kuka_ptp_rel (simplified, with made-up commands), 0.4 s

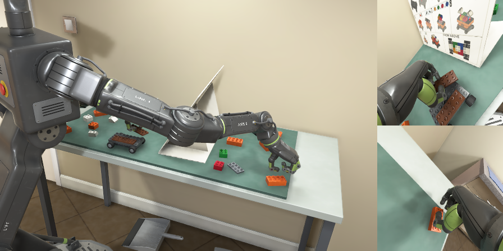R joints 56 48 -53 43 37 -56 54, 588 -589 46, -1 -1 -100, 60 -80 0, 11, tips 18 29 106, 18 65 108, 6 44 74, -10 40 66, -21 39 59. L joints 37 7 -70 113 2 -107 72, 381 -43 76, -1 0 -100, -100 -3 1, 7, tips 17 -31 107, 18 -63 108, 6 -44 65, -10 -42 58, -22 -41 52. Torso joints 459. Base. Camera -325 -980 693, 65 61 -45, 69 -72 4

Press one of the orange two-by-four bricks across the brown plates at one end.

R: PTP_REL {A1 -0.17, A2 0.29, A3 0.16, A4 0.06, A5 0.31, A6 0.17, A7 -0.26}
R: GRIP(11.4)
L: PTP_REL {A1 0.06, A2 -0.37, A3 -0.20, A4 -0.21, A5 -0.17, A6 -0.23, A7 0.06}
L: GRIP(0.0)
SET_base({forward -5.6, left -17.6, turn_left 3.81})
